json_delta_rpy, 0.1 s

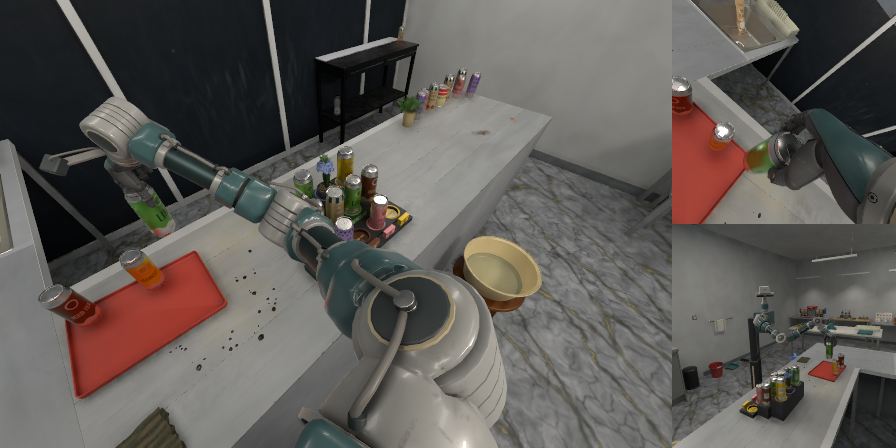R 716 -241 312, 0 0 -100, 99 -11 0, 51, tips 15 14 125, 24 80 125, 6 79 126, -10 42 57, -22 42 51. Base. Head -60 47. Camera 97 -72 713, 34 -59 -74, -87 -50 0

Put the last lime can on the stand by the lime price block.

{"arm": {"position": {"x": -20.9, "y": -11.4, "z": 1.8}, "rotation": {"roll": 0.0, "pitch": -0.1, "yaw": -2.3}, "grip": 0.37}}
